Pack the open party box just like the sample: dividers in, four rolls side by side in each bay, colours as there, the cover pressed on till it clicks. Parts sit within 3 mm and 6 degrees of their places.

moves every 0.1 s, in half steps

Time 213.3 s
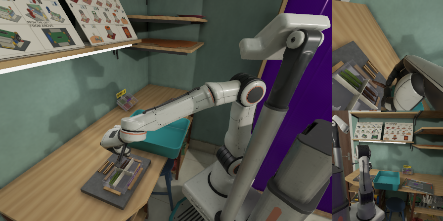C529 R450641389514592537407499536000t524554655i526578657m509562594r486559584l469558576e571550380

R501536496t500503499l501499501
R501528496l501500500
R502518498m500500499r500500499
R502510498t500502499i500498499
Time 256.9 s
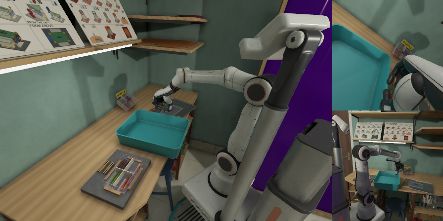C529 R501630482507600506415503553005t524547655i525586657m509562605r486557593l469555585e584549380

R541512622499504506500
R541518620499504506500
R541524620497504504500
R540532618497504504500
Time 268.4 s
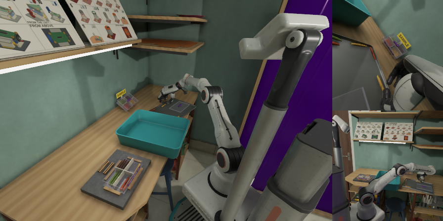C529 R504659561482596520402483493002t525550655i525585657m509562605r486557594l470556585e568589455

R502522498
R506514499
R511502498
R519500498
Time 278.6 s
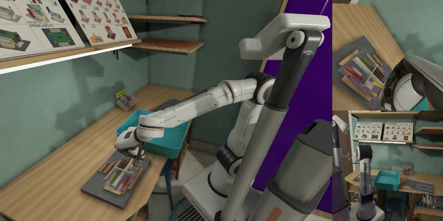C529 R467639384517594530407505537000t524553655i526578657m509562594r486560584l469558576e585549384

R501532494499502504500
R501536494i501497498l501499501
R500528498
R502518500
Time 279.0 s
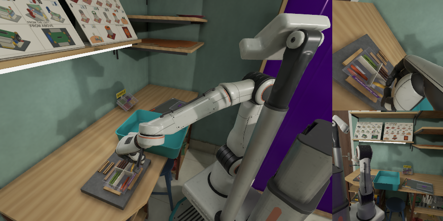C529 R467646382516594529407503538000t524553655i526578657m509563594r486560584l469557576e583549383

R502510500t500502499i500498499
Rt500501500i500499500
Rt500499500i500501500l500501500
Rt500498500i500502500
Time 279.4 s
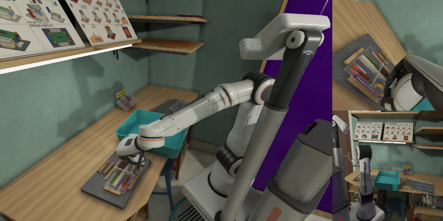C529 R467647382515594529407503538000t524553655i526578657m509563595r486560584l469557576e583549383

R502498500t500497500i500503500
Rt500496500i499506500m500499504r500498504l500499502
Ri499504500m500499507r500498506l500500504
Rt500499500m500500503r500499507
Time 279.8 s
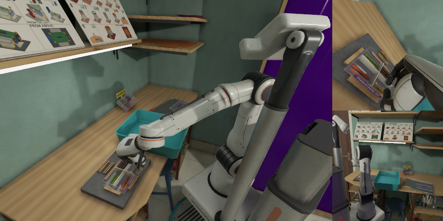C529 R467647382515594529407503538002t524549655i526584657m509561599r486558588l469557578e583549383

Rm499500503r500499504l501500502
Rm499500503r500500503l500500502
Rr500500502l500500502
Rm500500503r500500502l500500502
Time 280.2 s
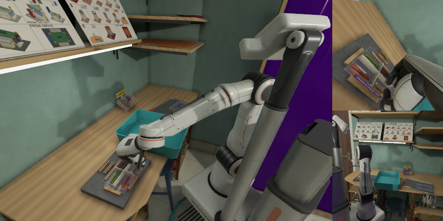C529 R467647382515594529407503538002t524549655i525584657m509561602r486557593l469558582e583549383

Rm500501503l501499501
R502496502l501499501
R501486506l501499501
R500474512498502500500m500500501
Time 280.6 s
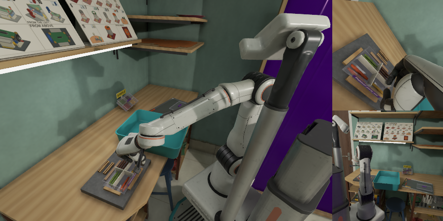C529 R467645383515594529407504538002t524549655i525584657m509562605r486557594l469556583e584549383

R498464528496508501500l501499501
R499460549495514503500
R498456571493520503500
R500456592491528504500l500500501
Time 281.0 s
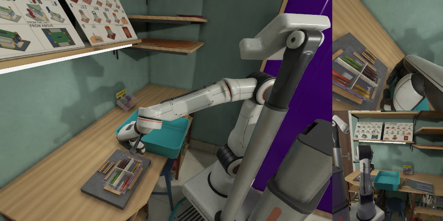C529 R466637395517596522413504549002t524549655i525584657m509562605r486557594l470556584e586549384

R503460609489536506500
R509466620486540507500
R512470623488544510500
R517472618489546512500
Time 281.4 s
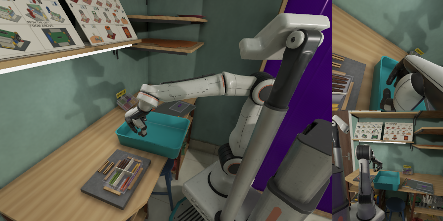C529 R468630419515599506432506573002t524549655i525584657m509562605r486557594l470556585e587549383

R523476613491546513500
R527478611491544513500
R530482604493544515500
R535486601495544515500
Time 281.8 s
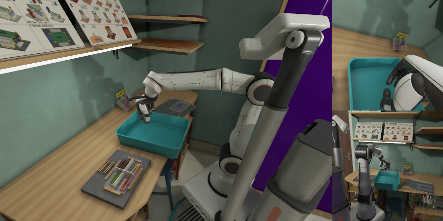C529 R474625443504600494459507591002t524549655i525584657m509562605r486557594l470556585e586549382

R539488600495546515500
R542492596497546516500
R548496595499546516500
R551504594499546516500
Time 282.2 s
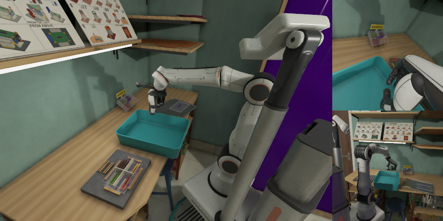C529 R482624463488599490491509599002t524549655i525584657m509562605r486557594l470556585e585549382

R555512592501546516500
R561520594503546515500
R567528593505544515500
R570538589505544515500
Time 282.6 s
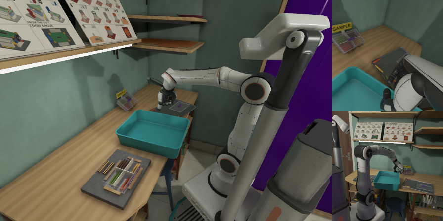C529 R495629484473596496523510597002t524549655i525584657m509562605r486557594l470556585e584549382

R573552586505542515500
R572562579508540512500
R562568565508532510500
R553570551507524507500
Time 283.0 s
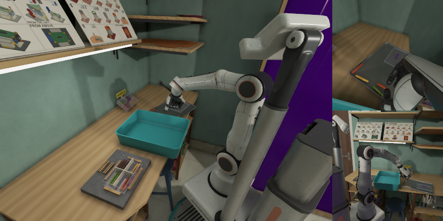C529 R509642501464593507546511588002t524549655i525584657m509562605r486557594l470556585e581549385

R540568534505518503500
R524560521506512501500
R512546511
R505534503
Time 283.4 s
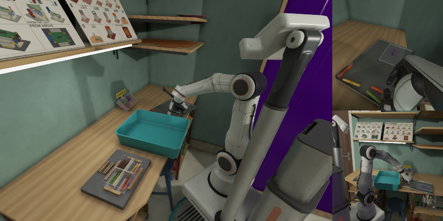C529 R513653506463592512551510585002t524549655i525584657m509562605r486557594l470556585e578549390

R502518498
R500506498500502500500
R500498498
hold
hold
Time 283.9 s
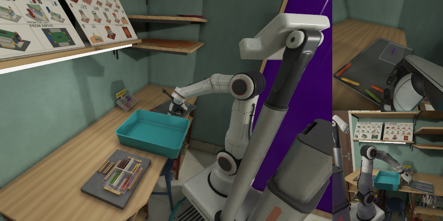C529 R514655506463592512552510585002t524549655i525584657m509562605r486557594l470556585e577550391

hold
hold
R500500498
hold
R500498498
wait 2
R496512499502500500500
R492526500
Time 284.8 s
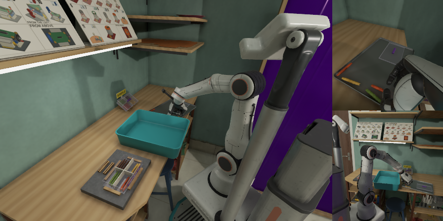C529 R513656506463592513552509585002t524549655i525584657m509562605r486557594l470556585e577550391

R494530499502500498500
R500524498
R502518498
R502510500
